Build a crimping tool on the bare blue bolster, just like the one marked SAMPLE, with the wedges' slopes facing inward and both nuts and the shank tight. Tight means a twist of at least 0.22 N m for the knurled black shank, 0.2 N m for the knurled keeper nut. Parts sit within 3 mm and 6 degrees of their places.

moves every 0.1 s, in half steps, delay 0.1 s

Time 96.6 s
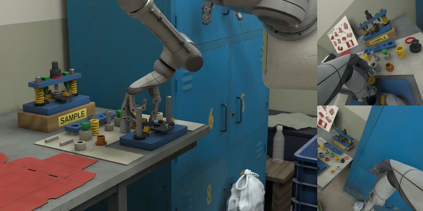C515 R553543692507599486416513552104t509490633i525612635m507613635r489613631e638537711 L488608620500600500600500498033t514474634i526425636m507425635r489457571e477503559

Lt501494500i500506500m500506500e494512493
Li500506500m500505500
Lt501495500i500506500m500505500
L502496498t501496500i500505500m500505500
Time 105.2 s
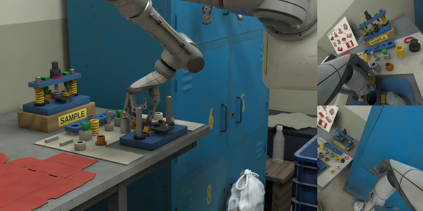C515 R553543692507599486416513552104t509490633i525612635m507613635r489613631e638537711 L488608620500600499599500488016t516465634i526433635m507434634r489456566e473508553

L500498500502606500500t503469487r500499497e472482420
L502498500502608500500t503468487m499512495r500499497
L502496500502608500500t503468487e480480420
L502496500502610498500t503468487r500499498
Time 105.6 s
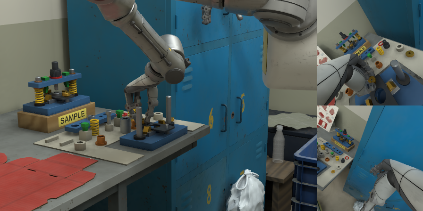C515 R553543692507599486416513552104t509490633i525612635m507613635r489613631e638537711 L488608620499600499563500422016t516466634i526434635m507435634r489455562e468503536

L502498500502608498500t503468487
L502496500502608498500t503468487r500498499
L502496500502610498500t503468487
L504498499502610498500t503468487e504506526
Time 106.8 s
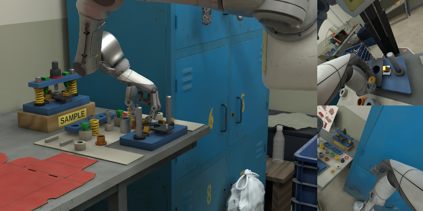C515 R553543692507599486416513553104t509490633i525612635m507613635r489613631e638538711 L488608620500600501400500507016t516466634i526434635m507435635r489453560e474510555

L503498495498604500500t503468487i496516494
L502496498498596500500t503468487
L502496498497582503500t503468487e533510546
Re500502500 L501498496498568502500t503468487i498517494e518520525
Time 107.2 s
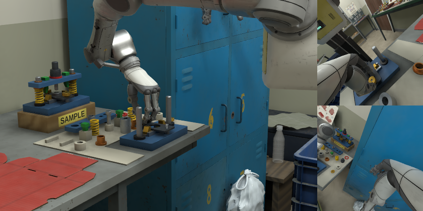C515 R553543692507599486416513552104t509490633i525612635m507613635r489613631e638537711 L488608620501600501433500574016t516466634i525433635m507435635r489453560e483513570

L501498496498562500500t503468487e509520514
Re500504500 L501496496498562502500t503468487e506522509
L501496496500562502500t503468487e500520502
L501498496500560500500t503468487e500520500
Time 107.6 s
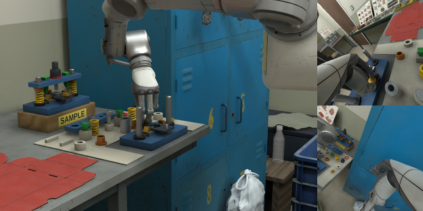C515 R553543692507599486416513552104t509490633i525612635m507613635r489613631e638537711 L488608620500600500482500598016t516466634i526433635m507435635r489453560e484518572

L502498498500560502500t503469487e503504503
L502498498500562502500t503469487
L500496498500562502500t503469487
L499496496498556500500t503469487i496518493m500510495
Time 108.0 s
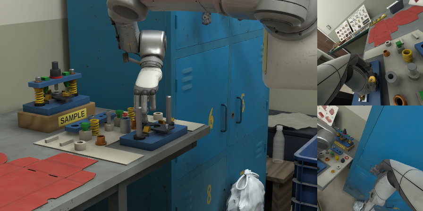C515 R553543692507599486416513552104t509490633i525612635m507613635r489613631e638537711 L488608620500600500521500598015t516465634i526433635m506436634r489453560e484517572

L499496496500536500500t503469487
L499496496500518500500t503469487i497518493
L499496496500510500500t503469487
Lt502469487
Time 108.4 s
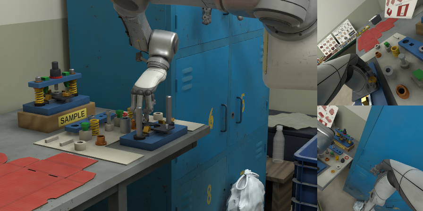C515 R553543692507599486416513552104t509490633i525612635m507613635r489613631e637537711 L488608620500600500548500588015t516466634i526433635m506436634r489453560e485513573

L498496498500504502500t502469487
Lt502469487
Lt502469487
Lt502469488
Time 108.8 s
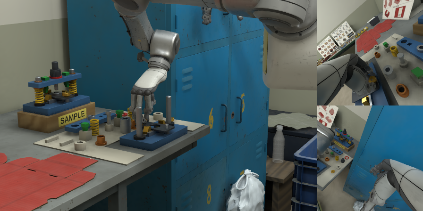C515 R553543692507599486416513552104t509490633i525612635m507613635r489613631e637537711 L488608620500600500550500587015t516465634i526433635m506436634r489453560e485512573

Lt502469488
Lt502469487
Lt501479493i498512496m500506497
Lt500495498i499503499m500502499
Lt500501500i500499500m500499500
hold
Lt500501500i500499500m501499500
L500498498m501499500
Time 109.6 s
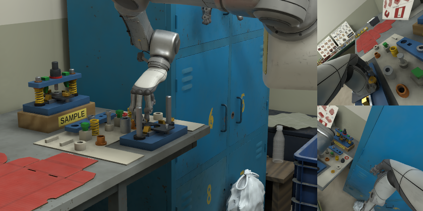C515 R553543692507599486416513552104t509490633i525612635m507613635r489613631e638537711 L488608620500600500550501587019t515468634i526431636m506434635r489453560e485512573

Lt500502500i500496500m500496500
Lt499506500i500493500m500492500r500502504
L502498498t499507500i500495500m501491500r500501505
Lt499504500m501494500r500501506
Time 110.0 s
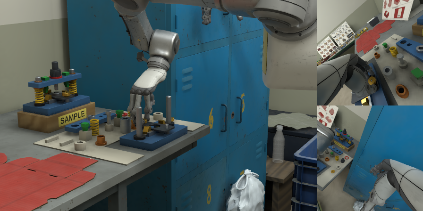C515 R553543692507599486416513552104t509490633i525612635m507613635r489613631e638537711 L488608620500600500550501586032t515474634i526425636m506426635r489455564e485512573

Lt500501500m500499500r500501506
Lt500499500i499500500m500501500
Lr500501504
Lr500501502
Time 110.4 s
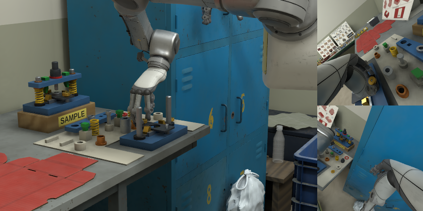C515 R553543692507599486416513552104t509490633i525612635m507613635r489613631e638537711 L488608620500600500550500587034t514474634i526425636m507425635r489456569e485512573

hold
hold
L502498498500466500500
L502498498500436500500t500498500i500503500m500501500
L502500498502452500500t501495500i500506500m500504500
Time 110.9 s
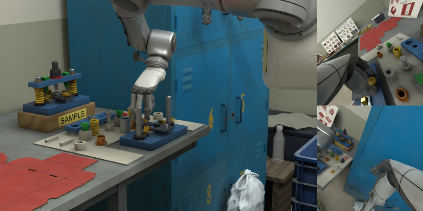C515 R553543692507599486416513552104t509490633i525612635m507613635r489613631e638537711 L488607620500600499528501596032t515474634i525426636m507425635r489457571e485516573

hold
L502498498500498500500t501495500i500506500m500504500
Lt501496500i500506500m500504500
Lt501496500i500506499m500504500
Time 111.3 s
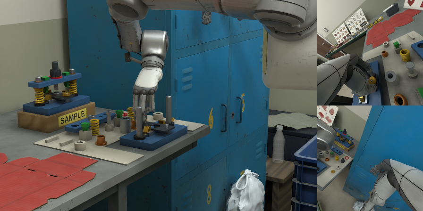C515 R553543692507599486416513552104t509490633i525612635m507613635r489613631e638537711 L488608620500600500521500598022t515469634i525432636m507430635r489457571e484517573

Lt500501500i500501499m500504500
Lm500504500
Lt501494499i499505499m500501500
Lt502481495i498511497m500506497r500500498
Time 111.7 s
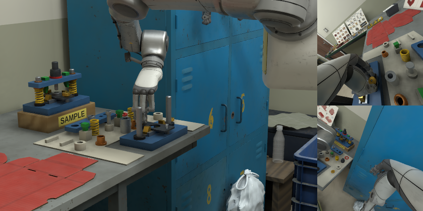C515 R553543692507599486416513552104t509490633i525612635m507613635r489613631e638537711 L488608620500600500521500598020t515469634i526432636m507433636r489457571e485517573

L502498498500502500500t503475492i498514496m499510495r500500497
L502498498500514500500t502477492r500500497
L502498498500526500500t502477492i498514495r500500497
L503498497500532500500t502476491i497514495m500510496r500500497
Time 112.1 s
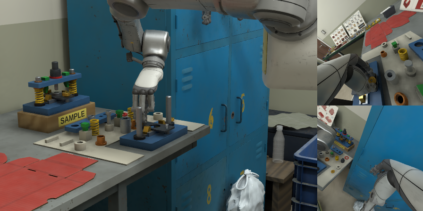C515 R553543692507599486416513552104t509490633i525612635m507613635r489613631e638537711 L488608620500600500528500596016t516466634i526434636m506434634r490456568e485516573

L503498497500532500500t502478492m500509496r500500497
L501498496500524500500t502475491i497515495m500510496r500500497
L501498496500516500500t502472489i497517494m500512495r500499497
L501498496500510500500t503469487i497518493m501513494r500499497
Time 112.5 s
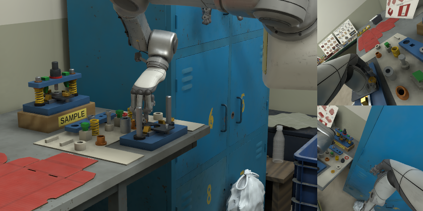C515 R553543692507599486416513552104t509490633i525612635m507613635r489613631e638537711 L488608620500600499546501589015t516466634i526434636m505435634r490456564e485513573

L501498496502506500500t503469487
Lt502469487r500499498
L500498498500504500500t502469487i497519493m500512494
L500498498t502469487r499498499
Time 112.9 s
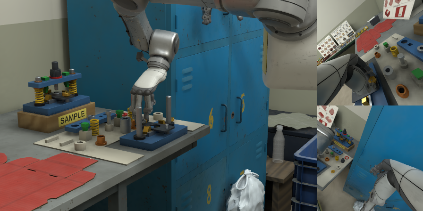C515 R553543692507599486416513552104t509490633i525612635m507613635r489613631e638537711 L488608620500600500549500587015t516466634i526434636m506435634r489455561e485512573

Lt502469487
Lt502469487
Lt502469488
Lt502469488
L500498498500514500500t502469487m500512495
L500498498500524500500t502469487
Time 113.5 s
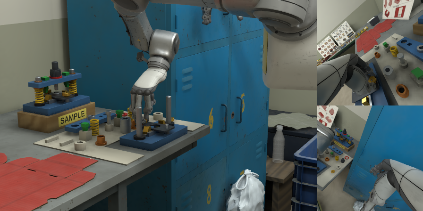C515 R553543692507599486416513552104t509490633i525612635m507613635r489613631e638537711 L488608620500600500552500585015t516466634i527434636m506435634r489453560e485512573

L499498496500520500500t502469487
L499498496500512500500t502469487
L500498498500508502500t502469487
Lt502469487
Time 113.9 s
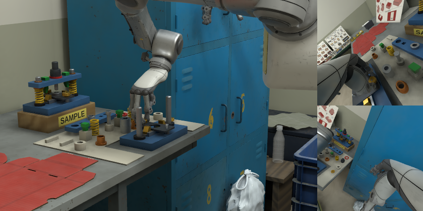C515 R553543692507599486416513552104t509490633i525612635m507613635r489613631e638537711 L488608620500600499560501580015t516466634i527434636m506435635r489453560e485510573

L500498498502504500500t502469487
Lt502469487i496519492
L499498496500504500500t502469487
Lt502469487
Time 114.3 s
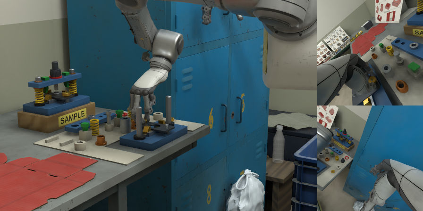C515 R553543692507599486416513552104t509490633i525612635m507613635r489613631e638537711 L488608620500600500561500580015t516466634i526434636m506435635r489453560e485510573

L500498498t502469487
Lt502469487
Lt501476491i497515495m500509496
Lt500492498i499505499m500503499
Lt500501500i500499500m500499500
hold
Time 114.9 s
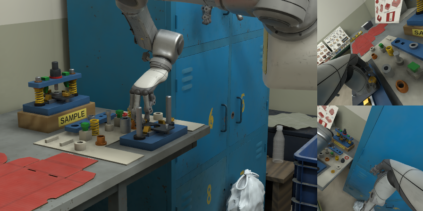C515 R553543692507599486416513552104t509490633i525612635m507613635r489613631e638537711 L488608620500600500561500579017t516467634i526433636m506435635r489453560e485510573

Lm501499500
Lt500500499i500499500m501499500
Lt500502500i500497500m500497500
Lt499505500i500493500m500493500r500501503
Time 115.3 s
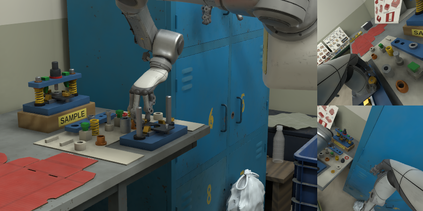C515 R553543692507599486416513552104t509490633i525612635m507613635r489613631e638537711 L488608620500600500562500579021t515469634i526432636m506432635r489453560e485510573

Lt499506500m500491500r500501506
Lt499504500i499496500m500495500
Lt500501500r500501506
Lr501502505
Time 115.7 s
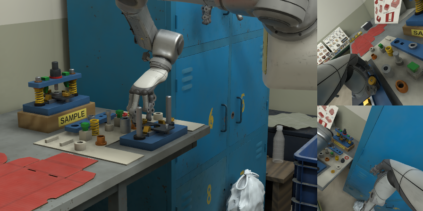C515 R553543692507599486416513552104t509490633i525612635m507613635r489613631e638537711 L488608620500600500562500579034t514474634i526425636m506424635r489454566e485510573

hold
Lr500501502
hold
Lr500500501
hold
L502494498
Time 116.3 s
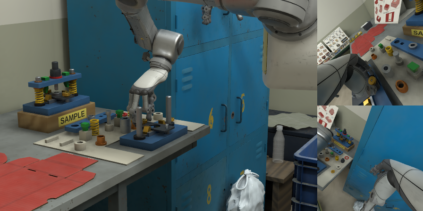C515 R553543692507599486416513552104t509490633i525612635m507613635r489613631e638537711 L488608620500600500562500579033t514474634i526425636m506424635r489456571e485510573

L502478498
L502456498500498500500
L505430503500486500500
L508414510500470500500
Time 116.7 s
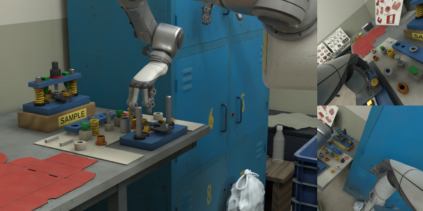C515 R553543692507599486416513552104t509490633i525612635m507613635r489613631e638537711 L488601620500600500560500580033t514474634i525425636m506424635r489456571e485507572

L515424523500444500500
L523446532500420500500
L525468538500410500500e521532532
L525482539500406500500e524534534
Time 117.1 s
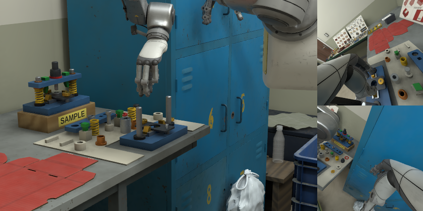C515 R553543692507599486416513552104t509490633i525612635m507613635r489613631e638537711 L492586627500600500510500600033t514474634i525425636m506424635r489456571e488505576

L525490539500406500500e518542525
L525496538502406500500e507550515
L525500538502408500500e501544504
L525500538502408500500e491542496
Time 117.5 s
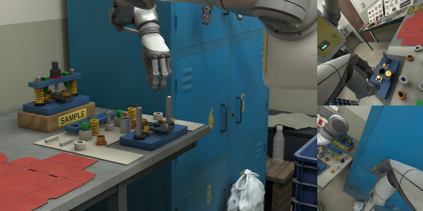C515 R553543692507599486416513552104t509490633i525612635m507613635r489613631e638537711 L497585636499600499444500583033t514474634i525425636m506424635r489456571e490513579

L527500537502406500500e482536485
L527502537502406500500
L524504536502406500500
L524508536504406499500
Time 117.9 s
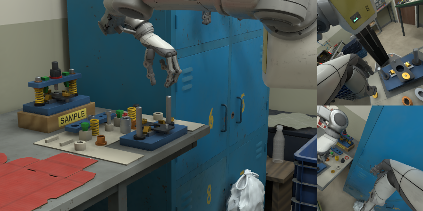C515 R553543692507599486416513552104t509490633i525612635m507613635r489613631e638537711 L502586643499600499407499536033t514474634i525425636m506424635r489456571e487518575

L525516538504406499500
L527526537503408497500
L523552532503418497500
L518572525504434499500
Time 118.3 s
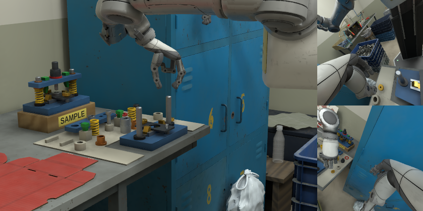C515 R553543692507599486416513552104t509490633i525612635m507613635r489613631e638537711 L507591652500600499405499469033t514474634i525425636m506424635r489456571e480520566

L511578514504462499500
L505574503
L502562498
L503546497
